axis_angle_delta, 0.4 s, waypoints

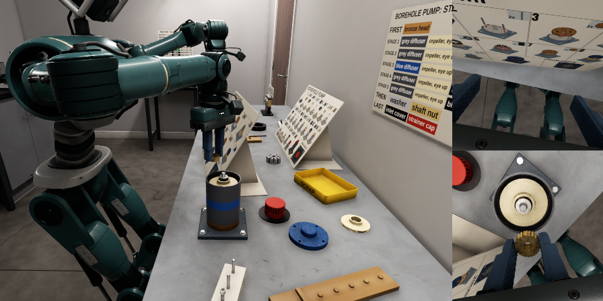R 408 -212 196, 0 -1 -100, -65 -76 1, 28. L 404 101 280, 0 0 -100, 0 -100 0, 110. Base. Camera 433 -846 457, 1 93 -37, 100 0 1

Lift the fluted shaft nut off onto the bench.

right position: -5.7 5.2 -4.8; rotation: 0.00 0.01 1.00 15.0; gripper: 2.2
left position: 0.0 0.0 0.0
base: 0.0 0.0 0.0
